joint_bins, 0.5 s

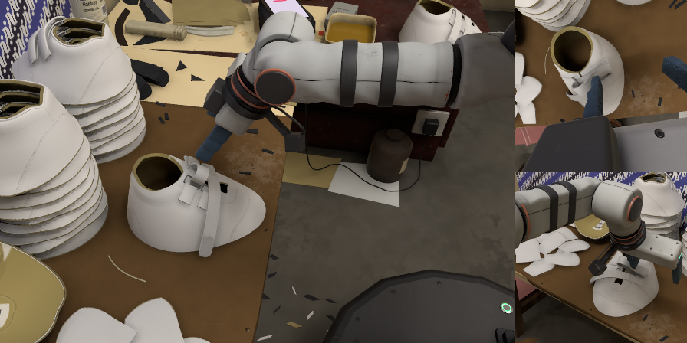R joints -3 -4 87 -2 -54 -4, 449 -194 100, 51 3 -86, 6 -100 0, 89. Torso joints 600. Camera 297 289 571, 11 -69 -72, -99 -16 1

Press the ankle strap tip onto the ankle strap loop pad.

109 129 182 131 85 124 249 128
